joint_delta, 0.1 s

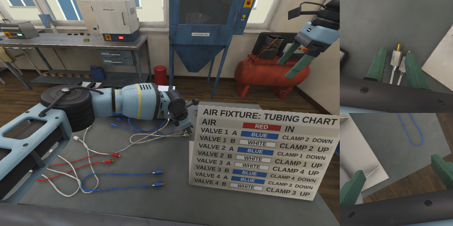R joints 133 35 -93 45 105 -104 -60, 621 -363 1190, 6 17 -98, 95 -31 0, 110. L joints 108 10 -104 75 92 -53 -4, 560 -51 889, 14 -36 -92, -93 -36 0, 31. Torso joints 451. Base. Head 5 44. Camera 169 7 1370, 72 6 -69, 9 -100 0

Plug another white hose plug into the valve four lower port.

R500498500496500500498500 L494500499496497503497516 B500500500 E501500
